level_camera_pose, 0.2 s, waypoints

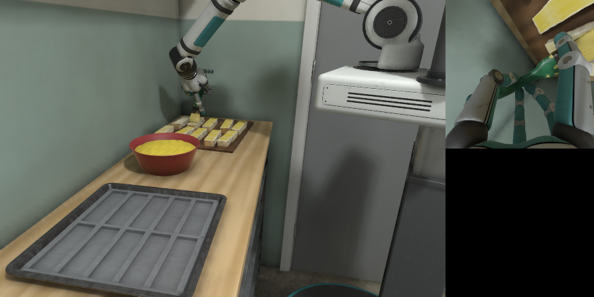R -89 240 1344, 20 59 78, -97 0 25, 18, tips 0 -17 147, 89 -29 145, 10 13 146, -11 14 147, -96 -31 142. Base. Camera 1205, 1 34 94, 100 -2 0
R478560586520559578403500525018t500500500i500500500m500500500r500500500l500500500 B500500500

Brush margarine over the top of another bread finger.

R476557579520559578403500525003t499530479i501500500m501480490r502476487
